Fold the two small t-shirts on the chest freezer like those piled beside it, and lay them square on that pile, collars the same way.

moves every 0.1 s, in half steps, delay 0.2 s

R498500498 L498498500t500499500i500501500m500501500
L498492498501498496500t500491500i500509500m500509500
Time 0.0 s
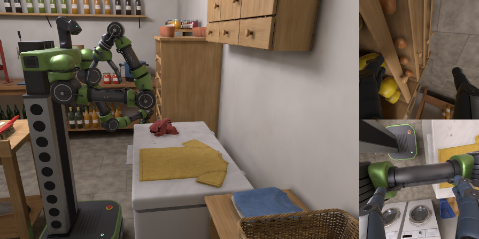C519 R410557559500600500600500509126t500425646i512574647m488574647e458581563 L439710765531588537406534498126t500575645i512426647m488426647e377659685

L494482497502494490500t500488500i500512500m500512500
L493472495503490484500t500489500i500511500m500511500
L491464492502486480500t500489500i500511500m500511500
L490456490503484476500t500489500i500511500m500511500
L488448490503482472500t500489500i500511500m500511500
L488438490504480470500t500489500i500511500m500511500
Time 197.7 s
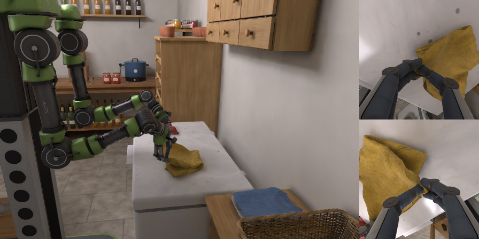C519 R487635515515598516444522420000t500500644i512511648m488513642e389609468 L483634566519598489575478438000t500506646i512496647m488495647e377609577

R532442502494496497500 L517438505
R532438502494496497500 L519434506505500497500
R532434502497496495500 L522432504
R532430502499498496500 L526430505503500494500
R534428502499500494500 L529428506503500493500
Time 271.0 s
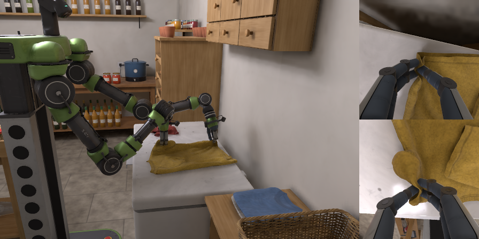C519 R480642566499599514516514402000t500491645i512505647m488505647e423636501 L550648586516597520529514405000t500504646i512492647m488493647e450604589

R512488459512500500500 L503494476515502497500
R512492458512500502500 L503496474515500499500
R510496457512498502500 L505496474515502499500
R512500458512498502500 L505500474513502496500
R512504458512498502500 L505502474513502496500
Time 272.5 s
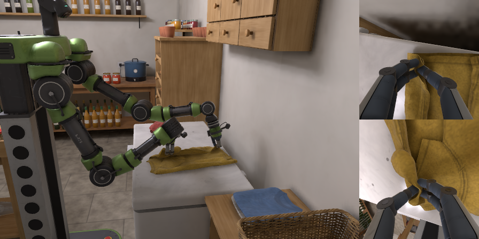C519 R488646543494593537518538409000t500491645i512505647m488505647e420640486 L554650574522587544527538412000t500504646i512492647m488493647e451601576

R503518484 L500506492506502499500
R503516486504500503500 L499506496
R502516488504500503500 L499506496504502499500
R500514490504500501500 L498504498
hold
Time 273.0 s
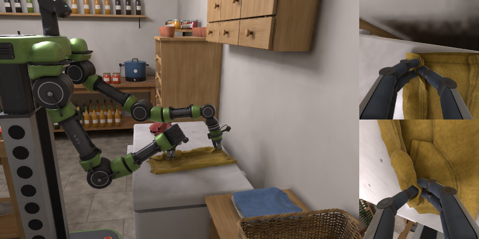C519 R489649540493591540518541410000t500491645i512505647m488505647e419641485 L554652572522585547527541413000t500504646i512492647m488493647e451600574

hold
R498500500500500500500
hold
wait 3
R497498504 L496500501
hold
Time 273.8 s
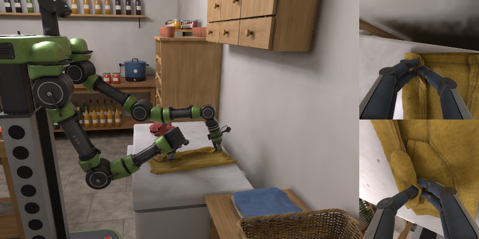C519 R489651539493591542518542411000t500491645i512505647m488505647e418641484 L555652572523585548526542413000t500504646i512492647m488493647e451600574

hold
L498498502
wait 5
R498500502498500500500 L498496498498500500500
R498502502494500499500 L499496494496500499500
R498502502493500497500 L500498492493500497500
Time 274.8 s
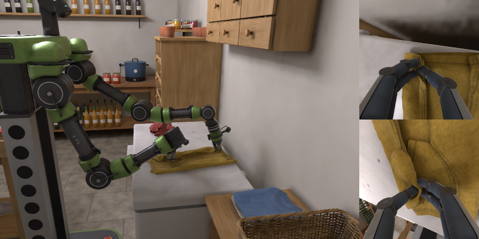C519 R489651540493591541518542411000t500491645i512505647m488505647e418641484 L555653572523585548526542413000t500504646i512492647m488493647e451600574

R498502502493500497500 L500498492493500497500
hold
hold
R498500500498500500500
L498498500
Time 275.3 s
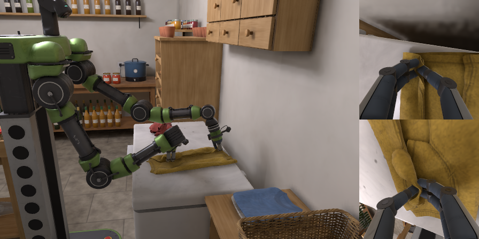C519 R489651540494592538518538409000t500491645i512505647m488505647e418641485 L555652571524586545527538412000t500504646i512492647m488493647e451601574

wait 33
R498498502496500497500t500526484i500478488m500478488 L498498500492500498500t500485493i500512495m500510496
R498496500493500497500t500514492i500490494m500490494 L498496500486500497500t500495496i500504497m500502498
R498496500489500494500t500495499i500509499m500509499 L498496502483500495500t500511499i500492499m500491500
R498496500487500493500t500483501i500520500m500520500 L496496499483500495500t500519499i500486499m500485500
R498496500487500493500t500481501i500521500m500521500 L496498497483500495500t500521500i500485500m500484500
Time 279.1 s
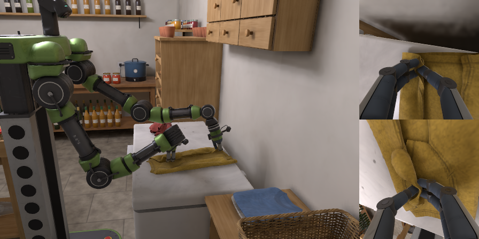C519 R489652539495593536519536409000t500491645i512505647m488505647e418641485 L555652570524587542527535410000t500504646i512491647m488493647e451601575

R498494500487502493500 L499498496480500496500t500513500i500490500m500490500
R498494500487502493500t500495500i500506500m500506500 L499498494480498496500t500505500i500496500
R498494500485500493500 L499498494480498496500
R498494500485500493500 L499498494481500494500
R498494500487500493500 L500498492483500495500
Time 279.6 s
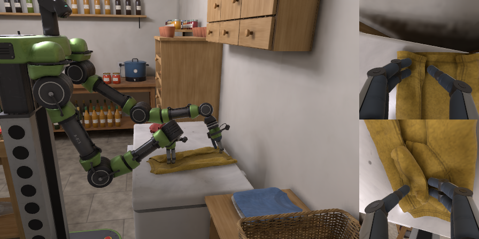C519 R489651539500597526520526405035t500473645i512526646m488526646e418641487 L555652569527592529529521407030t500525645i512477646m488477646e449605579

R498494500489500494500 L502496490484500497500
R498492500491500494500 L503496486486500497500
R498490498493500495500 L503498484488500498500
R498488498493502495500 L504498480488500498500
R498486500493502495500 L504498478490500498500
